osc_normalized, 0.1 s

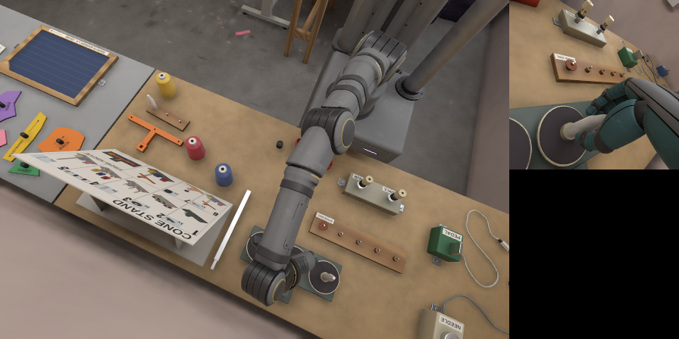R 552 22 80, 0 0 -100, -61 79 0, 25, tips 12 20 105, 17 58 105, 4 58 105. Base. Camera 620 -101 761, -35 -10 -93, -40 91 5

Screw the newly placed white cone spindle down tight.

[0.000, 0.000, 0.000, 0.000, 0.000, 0.000, 0.55, 0.000, 0.016, 0.000, 0.000, -0.015, 0.000, 0.000, -0.025, 0.000, 0.000, 0.000, 0.000]
